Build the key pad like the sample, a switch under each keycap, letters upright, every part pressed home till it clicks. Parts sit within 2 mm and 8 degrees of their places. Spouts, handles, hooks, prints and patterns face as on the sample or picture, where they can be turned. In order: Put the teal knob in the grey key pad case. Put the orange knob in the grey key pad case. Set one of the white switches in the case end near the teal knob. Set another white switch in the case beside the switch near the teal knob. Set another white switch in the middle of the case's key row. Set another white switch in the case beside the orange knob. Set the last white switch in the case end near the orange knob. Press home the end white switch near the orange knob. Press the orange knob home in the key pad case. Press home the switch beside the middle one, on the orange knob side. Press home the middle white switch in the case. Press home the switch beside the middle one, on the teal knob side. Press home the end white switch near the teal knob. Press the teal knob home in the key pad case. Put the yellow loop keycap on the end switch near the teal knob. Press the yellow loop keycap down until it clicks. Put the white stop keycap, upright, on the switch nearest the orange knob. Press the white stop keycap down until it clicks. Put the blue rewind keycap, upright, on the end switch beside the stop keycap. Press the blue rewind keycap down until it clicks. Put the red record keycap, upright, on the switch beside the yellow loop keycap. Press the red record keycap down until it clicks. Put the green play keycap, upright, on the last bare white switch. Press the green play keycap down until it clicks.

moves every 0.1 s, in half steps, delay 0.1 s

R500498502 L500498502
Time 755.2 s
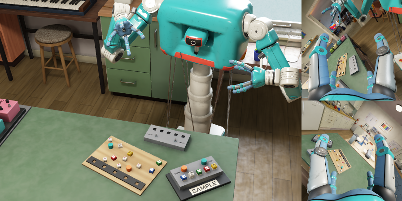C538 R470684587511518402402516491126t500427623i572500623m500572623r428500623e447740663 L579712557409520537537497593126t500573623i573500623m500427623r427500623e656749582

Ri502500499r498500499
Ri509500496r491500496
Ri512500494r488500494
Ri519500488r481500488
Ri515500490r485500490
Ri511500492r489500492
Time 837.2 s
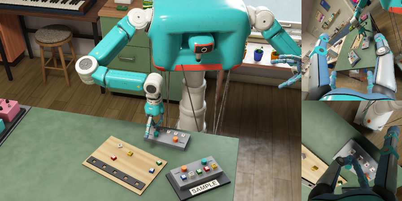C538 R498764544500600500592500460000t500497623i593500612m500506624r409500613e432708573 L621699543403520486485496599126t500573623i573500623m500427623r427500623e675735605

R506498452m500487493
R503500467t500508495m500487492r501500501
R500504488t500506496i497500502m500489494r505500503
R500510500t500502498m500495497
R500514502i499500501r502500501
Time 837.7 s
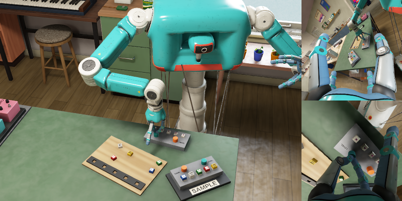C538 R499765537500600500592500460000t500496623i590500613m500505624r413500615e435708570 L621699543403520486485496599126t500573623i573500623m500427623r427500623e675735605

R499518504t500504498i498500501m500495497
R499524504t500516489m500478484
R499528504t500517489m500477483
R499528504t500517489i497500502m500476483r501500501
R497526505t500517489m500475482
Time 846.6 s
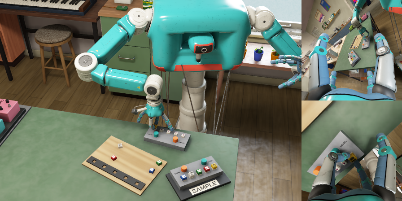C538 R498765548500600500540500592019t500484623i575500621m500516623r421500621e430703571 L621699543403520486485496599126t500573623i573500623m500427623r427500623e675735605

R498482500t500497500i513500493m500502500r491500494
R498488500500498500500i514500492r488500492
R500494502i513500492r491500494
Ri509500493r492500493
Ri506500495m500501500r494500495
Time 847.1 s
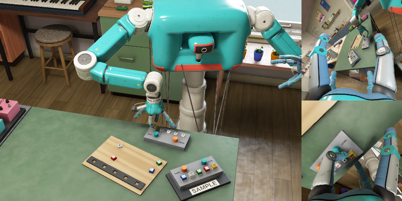C538 R498763548500600500539500592024t500481623i592500612m500518623r408500613e430702571 L621699543403520486485496599126t500573623i573500623m500427623r427500623e675735605

Ri504500497r497500497
Rr497500497
Rt500504500m500496500r496500497
hold
Rt500504500m500496500
Rt500504500m500495500
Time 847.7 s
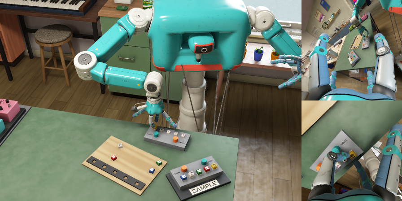C538 R498763548500600500539500592019t500484623i596500609m500517623r407500611e430702571 L621699543403520486485496599126t500573623i573500623m500427623r427500623e675735605

Rt500504500m500495500
Rt500504500m500495500
Rt500504500m500495500
Rt500504500m500495500
Rt500504500m500495500
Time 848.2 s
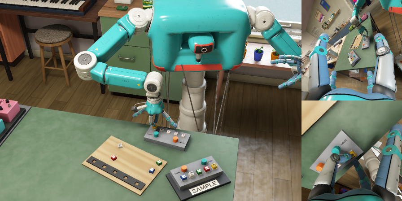C538 R498763548500600500539500592007t500490623i596500609m500510623r405500610e430702571 L621699543403520486485496599126t500573623i573500623m500427623r427500623e675735605

Rt500504500m500495500
Rt500504500m500495500
Rt500503499m500494497
R500500502t500514491i498500501m500478485r501500500
R498504502500502500500t500519487i495500504m500472478r505500504
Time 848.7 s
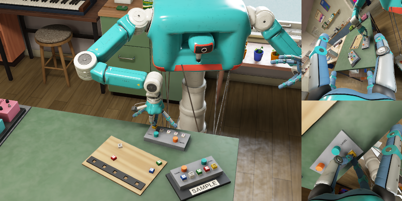C538 R498763548500600500539500592000t500494623i596500609m500505624r405500610e430702571 L621699543403520486485496599126t500573623i573500623m500427623r427500623e675735605

R498508502t500512493i495500504m500482488r508500506
R498514502t500504498i495500504m500493496r508500506
R500516502t500502499i495500504m500496498r503500502
R501518504t500508495i494500504m500488492r497500498
R501522504t500520485m500471476r495500496
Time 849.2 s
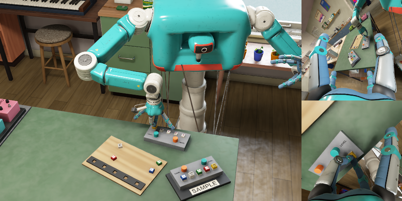C538 R498765548500600500540500592000t500495623i589500614m500504623r416500618e430703572 L621699543403520486485497599126t500573623i573500623m500427623r427500623e675735605

R501524504t500529473i495500503m500461456r496500497
R501526504t500530471i494500503m500461453r499500499
Rt500530472i494500503m500461454
Ri494500503m500461455r499500500
Rt500529473r499500499
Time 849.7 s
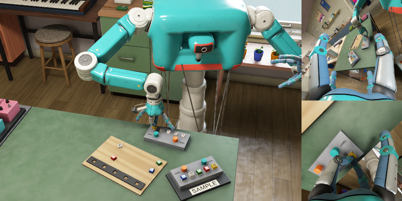C538 R498765548500600499540501592000t500497621i581500619m500503621r416500618e430703572 L621699544403520486485497599126t500573623i573500623m500427623r427500623e675735605

Ri496500502
R498514502t500526477i499500501m500464461r498500499
R500494502t500511490i508500496m500481483r494500496
R500480502t500490500i515500491m500508499r491500494
R500472500t500483502i516500489m500518502r491500493
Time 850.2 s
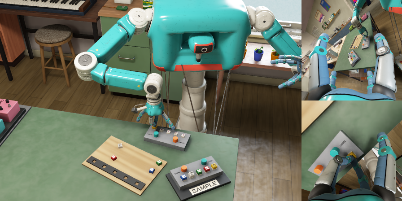C538 R498765548500600500540500592000t500495621i581500619m500503621r412500615e430702571 L621699543403520486485496599126t500573623i573500623m500427623r427500623e675736605

R496476501500504500500i511500492m500518503
R489486494498508500500t500490502i507500494r495500495
R469492481498522500500
R440496467500544500500
R418498458500560500500r497500497
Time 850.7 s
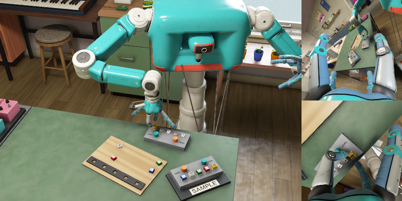C538 R493761545499600500551501586028t500479623i596500609m500521623r406500611e426699574 L621699543403520486485496599126t500573623i573500623m500427623r427500623e675735605

R407498450500568500500
R405498449500570500500r497500497
R405498449500570500500r497500497
R416508455500564500500
R431526462500552500500
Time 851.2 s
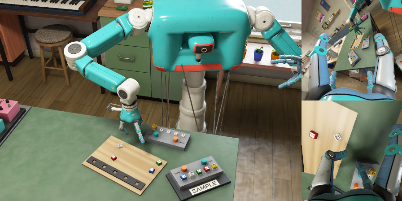C538 R471761533500600500589500545029t500479623i596500608m500521623r407500611e418695582 L621699543403520486485496599126t500573623i573500623m500427623r427500623e675735605

R455534475500534500500
R480530489
R496518499
R500508502498500500500
R500500502
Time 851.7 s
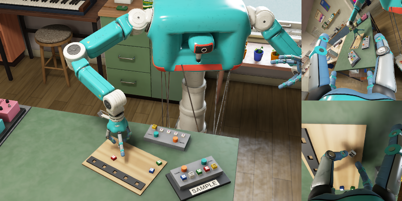C538 R460768527500600501598500520029t500479623i596500608m500521623r407500611e418698584 L621699543403520486485496599126t500573623i573500623m500427623r427500623e675735605

hold
hold
R500496500500500502500
R500498500
R502508500502498500500
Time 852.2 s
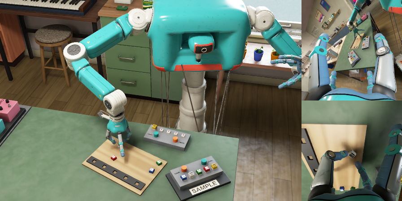C538 R460768527499600500598501520029t500479623i596500608m500521623r407500611e418698584 L621699543403520486485496599126t500573623i573500623m500427623r427500623e675735605

R502516502502498500500
R500522502
R498522502
R500512500
R500502500
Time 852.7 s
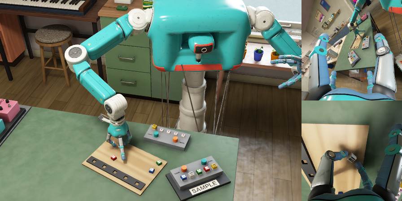C538 R460773527499600501598500521029t500479623i596500608m500521623r407500611e419701583 L621699543403520486485496599126t500573623i573500623m500427623r427500623e675735605

hold
R500498502
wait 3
R500498502
hold
hold
Rt500504500m500496500r497500497
Rt500505500m500495500
Rt500505500m500495500
Rt500505500m500495500
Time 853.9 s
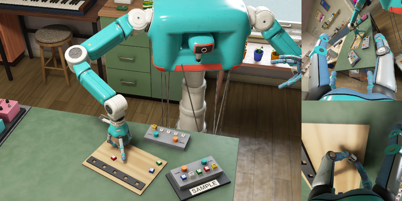C538 R461774527499600501598500521024t500482623i596500608m500519623r407500611e419701583 L621699543403520486485496599126t500573623i573500623m500427623r427500623e675735605

Rt500505500m500495500
Rt500505500m500494500
Rt500501499m500498499
Rt500504497i499500501m500493496r497500498
Rt500508495i497500503m500487492r500500499
